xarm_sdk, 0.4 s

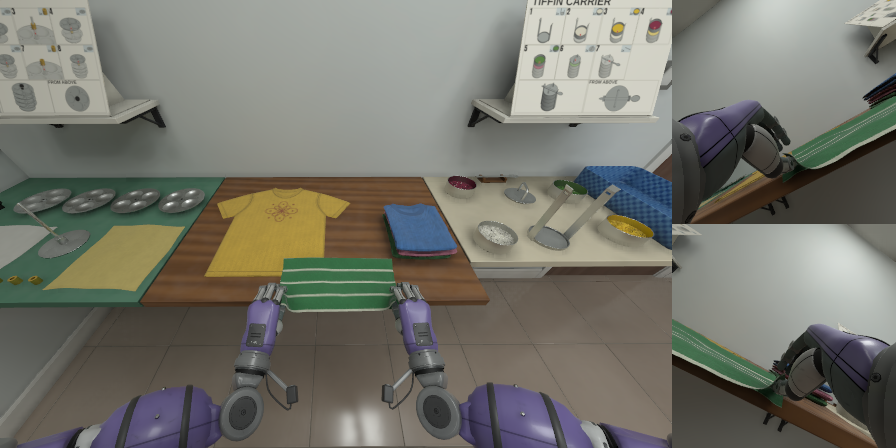R 454 -144 829, 85 9 -52, 53 -1 85, 18, tips 15 30 124, 21 63 125, 4 63 125, -13 62 122. L 452 133 829, 85 -8 -52, -53 -1 -85, 20, tips 16 -29 124, 21 -64 125, 4 -62 125, -13 -62 122. Base. Head 0 42. Camera 166 0 1331, 74 0 -67, 0 -100 0
right.set_servo_cartesian([454.2, -143.9, 829.1, 121.6, -3.1, 94.4])
right.set_gripper_position(161)
right.move_thumb(15.3, 29.9, 124.3)
right.move_index(20.9, 63.3, 124.9)
right.move_middle(4.0, 62.8, 124.9)
right.move_ring(-12.7, 62.0, 121.8)
left.set_servo_cartesian([452.1, 132.7, 829.1, -121.7, -2.7, -93.6])
left.set_gripper_position(174)
left.move_thumb(16.2, -28.8, 124.0)
left.move_index(20.9, -64.4, 124.6)
left.move_middle(3.7, -62.4, 124.9)
left.move_ring(-12.6, -62.2, 121.6)
base.move(0.0, 0.0, 0.0)
head.move(0.1, 42.1)

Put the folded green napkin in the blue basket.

right.set_servo_cartesian([453.2, -148.9, 829.0, 121.6, -3.1, 94.4])
right.set_gripper_position(151)
right.move_thumb(15.2, 29.9, 124.0)
right.move_index(21.0, 62.5, 125.1)
right.move_middle(3.9, 62.7, 124.8)
right.move_ring(-12.7, 64.1, 121.8)
left.set_servo_cartesian([451.1, 137.7, 829.1, -121.7, -2.7, -93.6])
left.set_gripper_position(151)
left.move_thumb(15.2, -29.9, 124.1)
left.move_index(20.9, -63.6, 125.1)
left.move_middle(3.8, -63.1, 125.2)
left.move_ring(-12.6, -63.7, 121.7)
base.move(-0.1, 0.1, 0.0)
